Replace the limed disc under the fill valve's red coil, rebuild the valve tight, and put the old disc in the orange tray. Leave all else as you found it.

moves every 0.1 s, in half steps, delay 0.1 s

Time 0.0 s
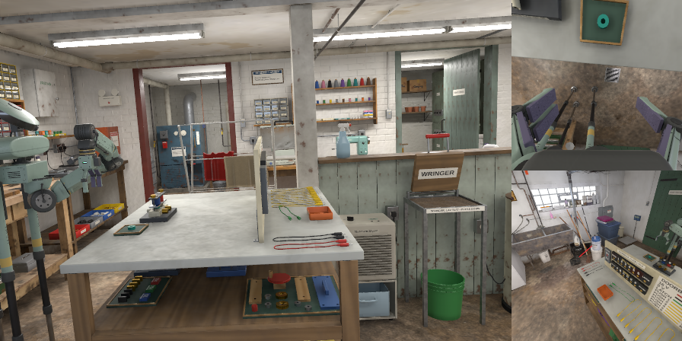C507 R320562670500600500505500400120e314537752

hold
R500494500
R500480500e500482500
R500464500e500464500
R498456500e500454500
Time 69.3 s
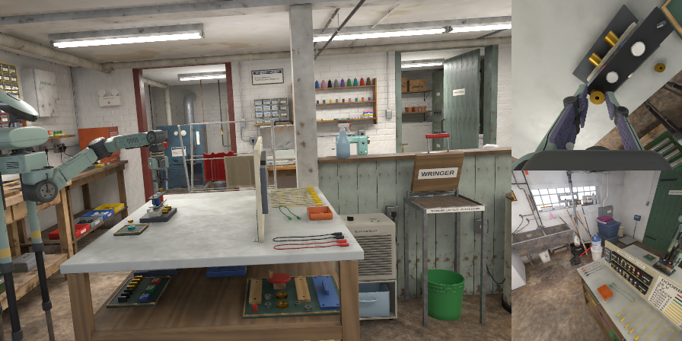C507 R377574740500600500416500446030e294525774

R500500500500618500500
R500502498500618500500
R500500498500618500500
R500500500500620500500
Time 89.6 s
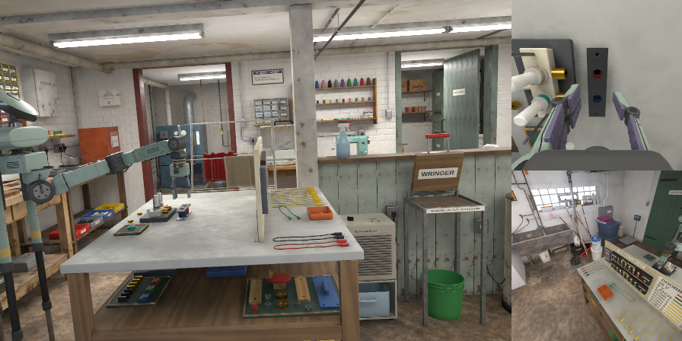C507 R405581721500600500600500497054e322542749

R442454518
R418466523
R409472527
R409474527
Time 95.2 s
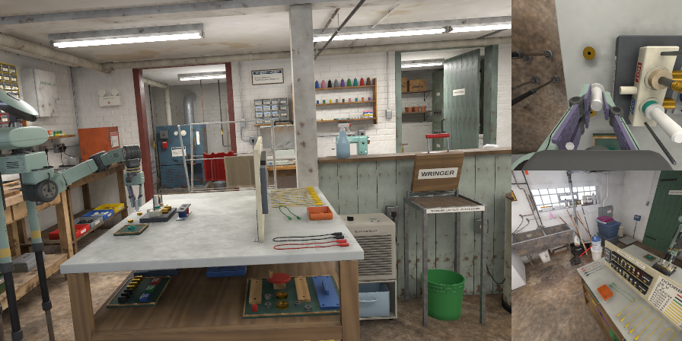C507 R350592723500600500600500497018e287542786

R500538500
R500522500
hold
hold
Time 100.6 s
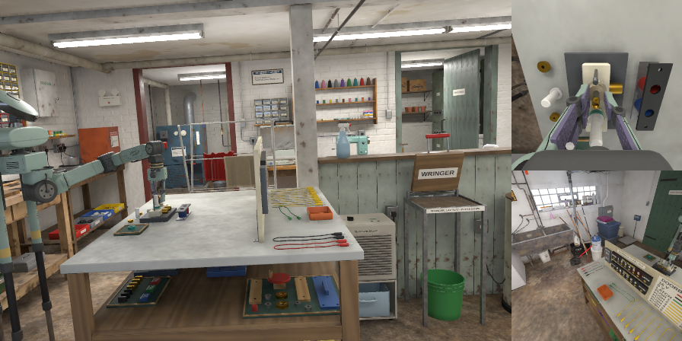C507 R376587729500600500600500497023e301543776

hold
hold
hold
hold
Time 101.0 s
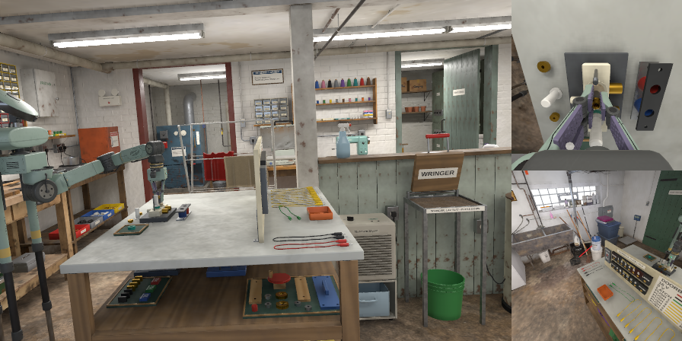C507 R376587729500600500600500497009e301543776

hold
R500488500
R500474500
R498462500
R500458500
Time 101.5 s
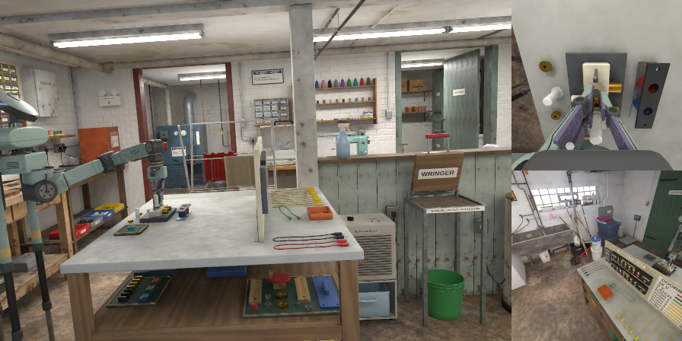C507 R376584729500600500600500497009e301542776

R500454500
R500456500
R500454500
R500456498
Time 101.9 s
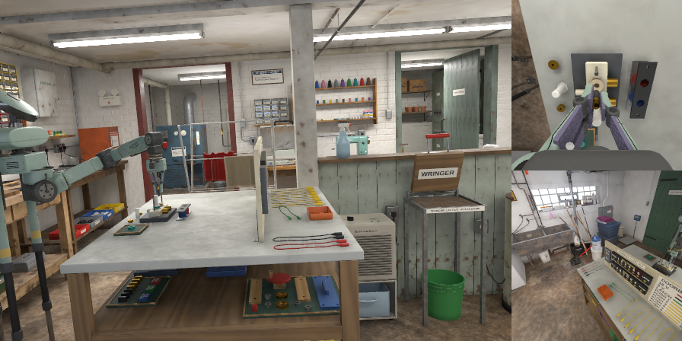C507 R376575729500600500600500497009e301537774

R496456488
R493460475
R487480451
R480504428
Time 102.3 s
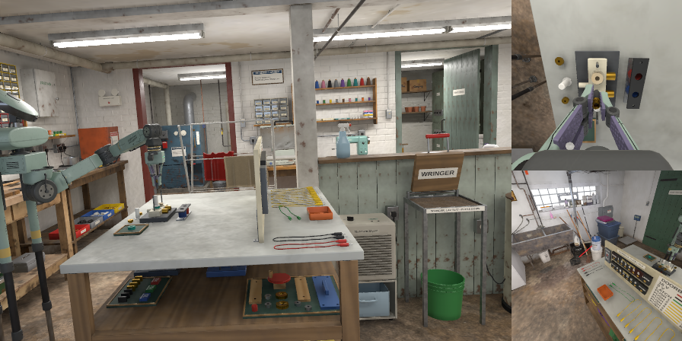C507 R375565727500600500600500497009e302532771

R476518410
R473522403
R472522397
R472522397
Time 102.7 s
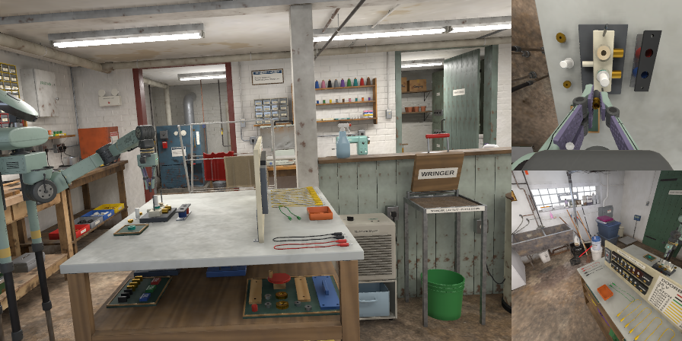C507 R371568709500600500600500497009e306532766

R472522399
R470524399
R472524401
R472524401
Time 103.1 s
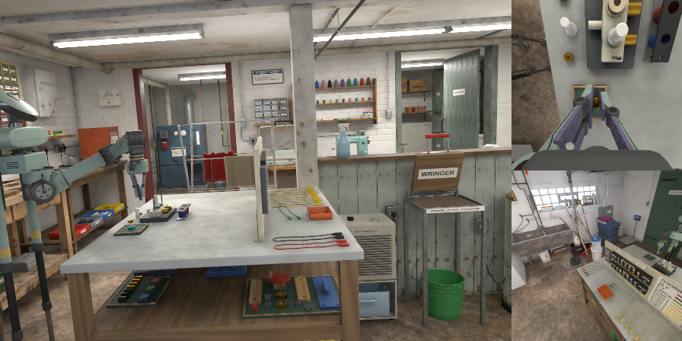C507 R365573687500600501600500497009e313531758

R476532414
R481542436
R491560467
R496572488
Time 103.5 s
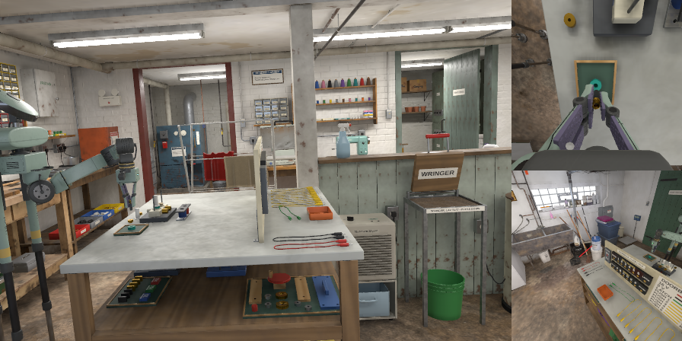C507 R360580669500600500600500497009e319532748

R500562498
R500540500
R500520500
hold
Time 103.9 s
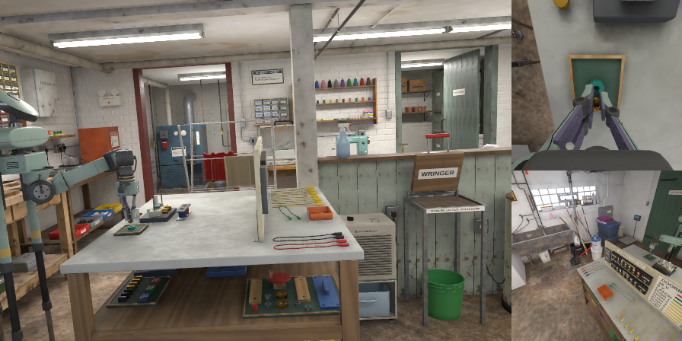C507 R359592667500600500600500497009e321538749

hold
hold
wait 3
R500500502
hold
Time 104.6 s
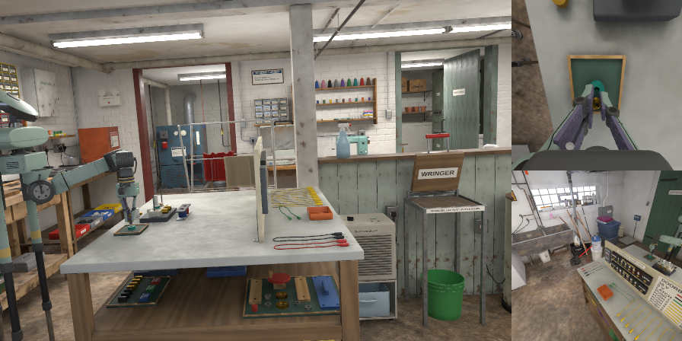C507 R359593667500600500600500497009e321538749

R500504502
R500506502
R500508502
R500508500
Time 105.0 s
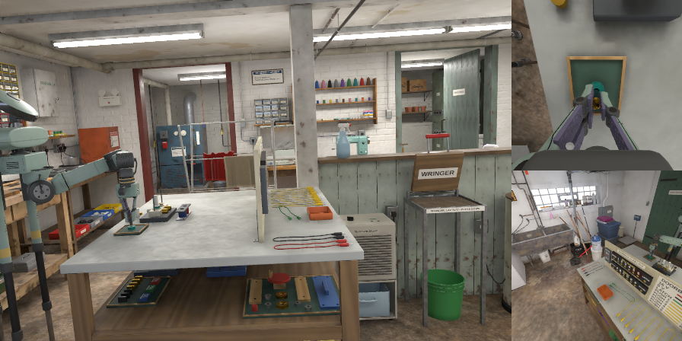C507 R359594668500600500600500497009e321539749

R500508500
R500510500
R500510500
R500510500
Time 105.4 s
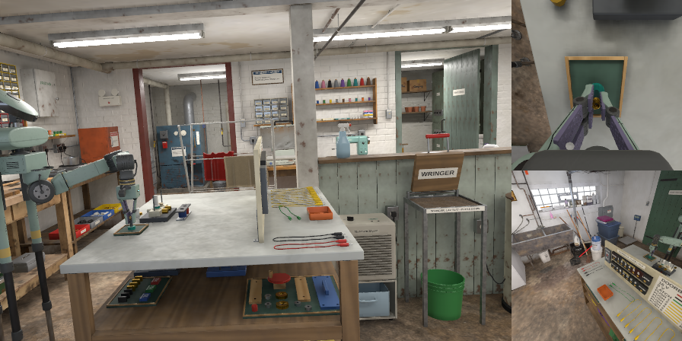C507 R359596668500600500600500496009e321539749

hold
hold
R500500500
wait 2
R500500500500500500514
hold
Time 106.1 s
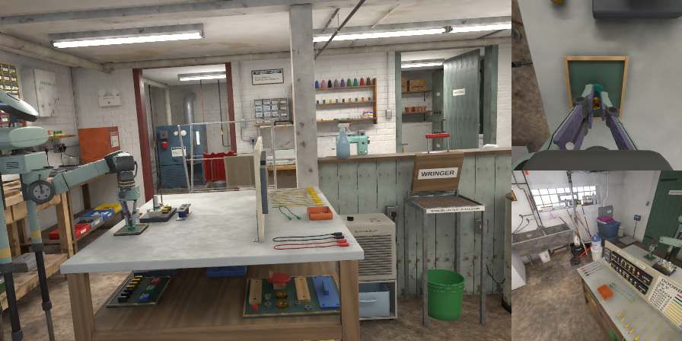C507 R359597668500600500600500497009e321540750

hold
hold
hold
hold
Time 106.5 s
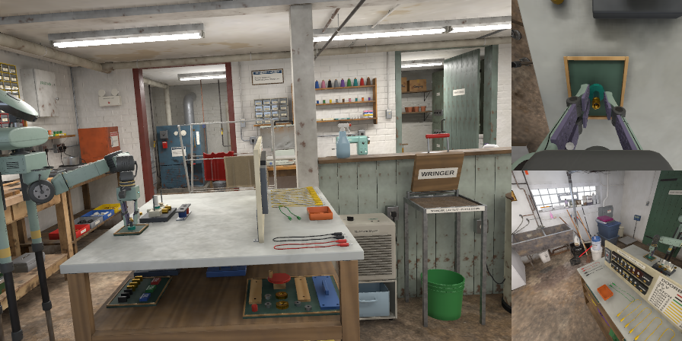C507 R359597668500600500600500497023e321540750

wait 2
R500488500500500500521
R500474500
R498456500
R500446500
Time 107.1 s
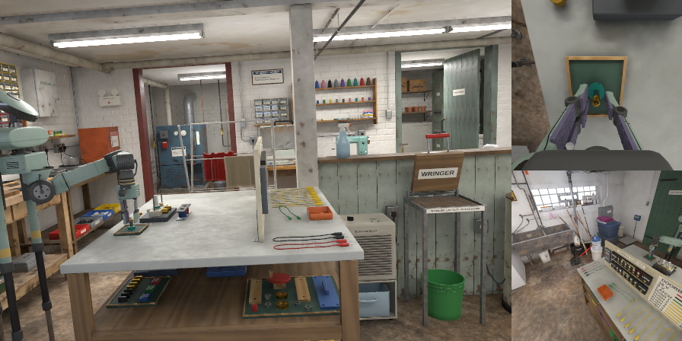C507 R359594668500600500600500497031e321539749

R500438500
R500440500
R500440500
R500440502
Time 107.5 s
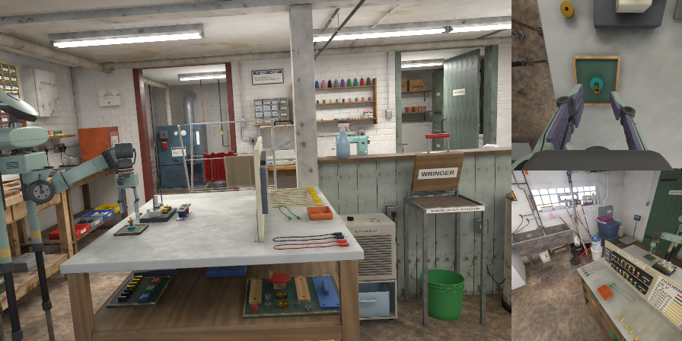C507 R359582668500600500600500497045e319533748

R504446516
R511458535
R519478562
R524492584
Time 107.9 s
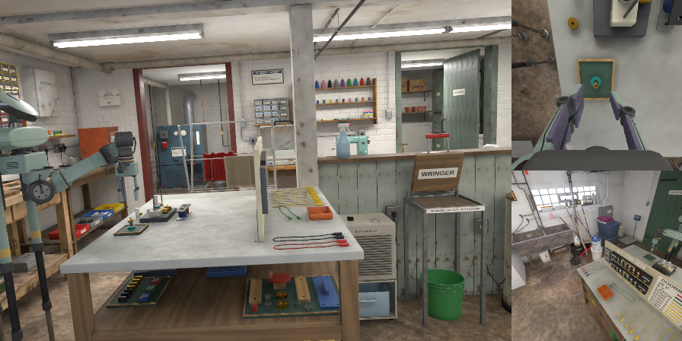C507 R360571671500600500600500496044e317529748

R525500593
R528502599
R530502601
R530502601
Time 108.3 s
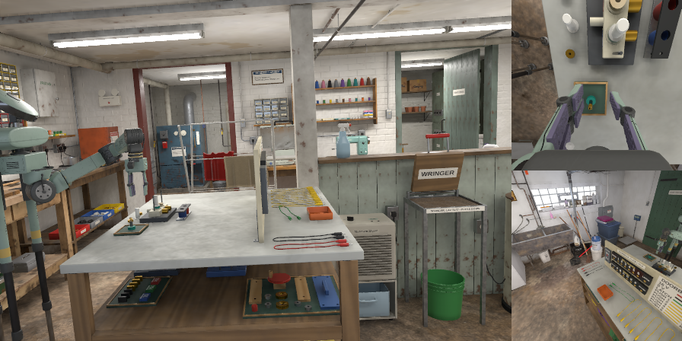C507 R365570690500600499600500496045e311531759

R528502599
R528502599
R527502597
R527506591
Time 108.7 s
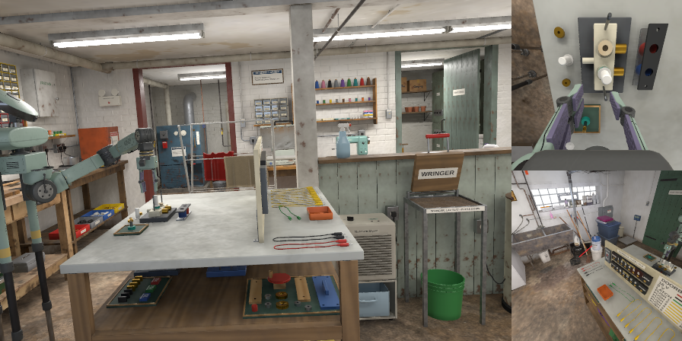C507 R372570712500600499600500496045e305534768

R520518572
R513534553
R508556527
R503568508
